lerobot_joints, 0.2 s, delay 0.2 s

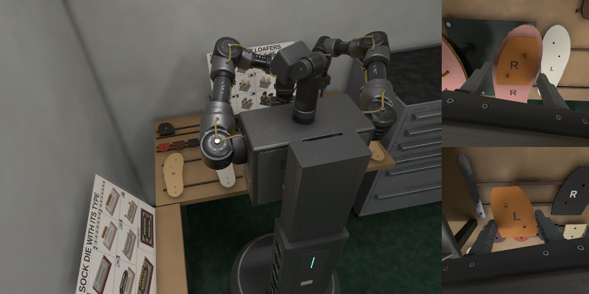R joints 104 31 -121 77 -69 16 -55, 609 -330 99, 1 0 -100, 19 -98 1, 67. L joints 112 -11 -103 100 -69 17 11, 402 -76 164, 1 0 -100, -21 -98 0, 79. Torso joints 661. Base. Camera -607 326 1057, 71 -8 -70, -18 -98 -7
{"right_j1.pos": 103.8, "right_j2.pos": 31.1, "right_j3.pos": -120.8, "right_j4.pos": 77.4, "right_j5.pos": -69.3, "right_j6.pos": 16.0, "right_j7.pos": -54.6, "right_grip.pos": 61, "left_j1.pos": 111.7, "left_j2.pos": -11.4, "left_j3.pos": -102.7, "left_j4.pos": 100.4, "left_j5.pos": -69.3, "left_j6.pos": 17.5, "left_j7.pos": 10.9, "left_grip.pos": 72, "t1.pos": 661.4, "forward.pos": 0.0, "left.pos": 0.0, "turn_left.pos": 0.0}

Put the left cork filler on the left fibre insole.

{"right_j1.pos": 115.4, "right_j2.pos": 33.7, "right_j3.pos": -119.2, "right_j4.pos": 97.6, "right_j5.pos": -73.1, "right_j6.pos": 18.8, "right_j7.pos": -39.5, "right_grip.pos": 52, "left_j1.pos": 115.1, "left_j2.pos": 0.8, "left_j3.pos": -100.9, "left_j4.pos": 113.9, "left_j5.pos": -70.1, "left_j6.pos": 15.5, "left_j7.pos": 10.0, "left_grip.pos": 27, "t1.pos": 661.1, "forward.pos": 0.0, "left.pos": 0.0, "turn_left.pos": 0.0}
